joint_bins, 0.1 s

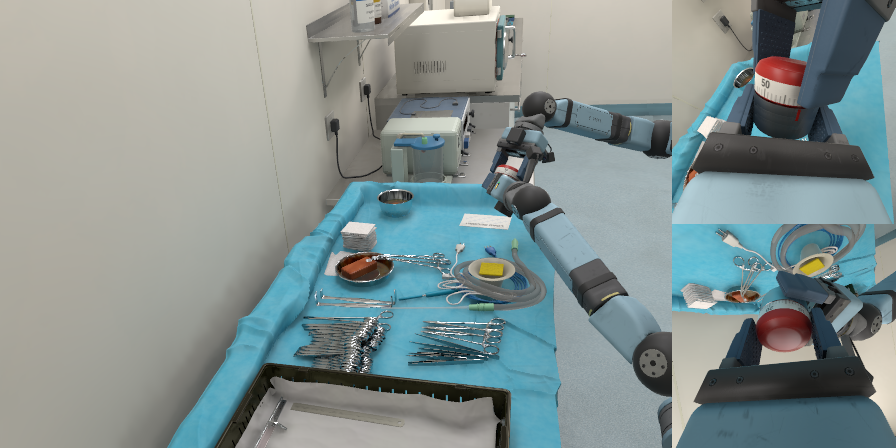R joints 48 55 -35 106 -91 71 160, 621 -313 198, 35 61 -71, -85 53 4, 61. L joints 48 -13 -49 73 -131 35 -54, 639 -293 167, 37 -91 -19, -79 -20 -58, 61. Torso joints 261. Camera 602 1042 742, 29 -85 -44, -96 -27 -10

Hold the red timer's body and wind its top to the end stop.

128 128 128 128 127 128 137 143 128 128 128 128 128 128 128 139 128
